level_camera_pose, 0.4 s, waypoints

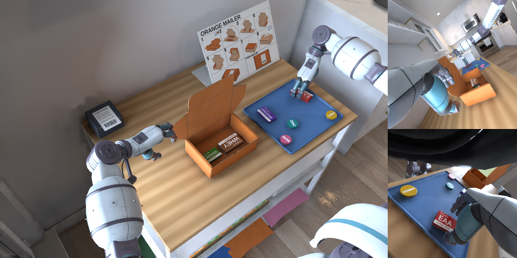R 508 1152 1121, -1 100 1, -64 0 -77, 62, tips 21 17 153, 30 99 155, 6 99 155. L -91 992 690, 34 87 36, -61 50 -62, 55, tips 21 -21 153, 30 -95 155, 6 -96 154. Base. Camera 1996, 1 79 61, 100 -1 0
R627788530499600501436500423062t500500500i500500500m500500500 L477748422534587536439550438055t500500500i500500500m500500500 B500500500

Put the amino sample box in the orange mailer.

R627792530500600501436501423048t500506500i500491500m500491500 Li500499500m500499500
